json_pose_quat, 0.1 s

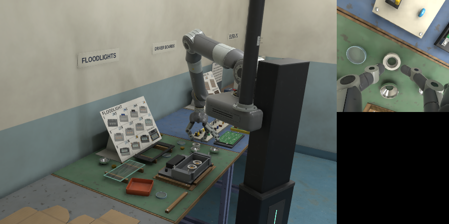R 563 -182 55, 0 0 -100, -68 -73 0, 34, tips 0 -30 176, 30 125 157, 0 27 178, -30 124 157. Base. Camera -852 1114 830, 76 -57 -31, -59 -81 4
{"arm": {"position": [0.563, -0.182, 0.055], "rotation": [0.002, 0.930, -0.367, 0.000], "gripper": 0.034, "thumb": [0.000, -0.030, 0.176], "index": [0.030, 0.125, 0.157], "middle": [0.000, 0.027, 0.178], "ring": [-0.030, 0.124, 0.157]}, "base": [0.000, 0.000, 0.000]}

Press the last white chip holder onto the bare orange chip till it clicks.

{"arm": {"position": [0.563, -0.182, 0.041], "rotation": [0.002, 0.930, -0.367, 0.002], "index": [0.030, 0.124, 0.157]}}
